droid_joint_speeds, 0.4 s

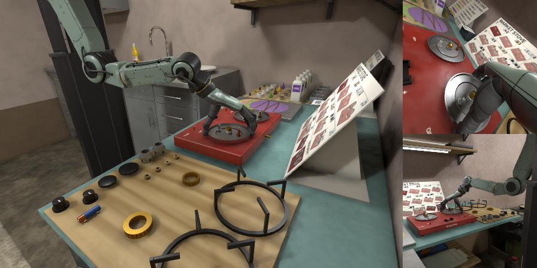R joints -52 14 83 19 -63 -32, 380 510 65, 1 3 -100, 17 98 3, 115, tips 20 -25 141, 27 136 143, 5 137 144, -16 132 143. Torso joints 755. Base. Camera 1005 258 373, -88 21 -43, 26 97 -4

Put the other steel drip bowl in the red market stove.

[0.00, 0.00, -0.04, 0.01, 0.04, -0.02, 0.00, -0.004, 0.001, 0.001, 0.000, 0.000, 0.000, 0.000, 0.000, 0.000, 0.000, 0.000, 0.000, 0.000, 0.000, 0.000, 0.000]
